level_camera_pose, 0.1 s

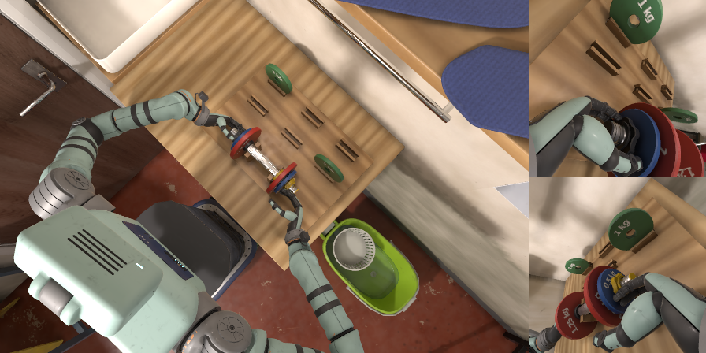R 29 947 76, -70 0 72, 55 64 53, 52, tips 13 5 104, 17 67 105, 1 71 105. L -95 983 269, 70 0 -71, -42 -81 -41, 57, tips 12 -4 104, 18 -74 106, 3 -73 105. Base. Camera 1067, -1 99 14, 100 1 0
R507737269430500572555564553052t500500500i500500500m500500500 L476746317570500429458419459057t500500500i500500500m500500500 B500500500

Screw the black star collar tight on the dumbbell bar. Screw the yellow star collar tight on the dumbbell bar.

R507734269430500572555563554056i501506500m503504500 L476746318570501428482403482056m500499500
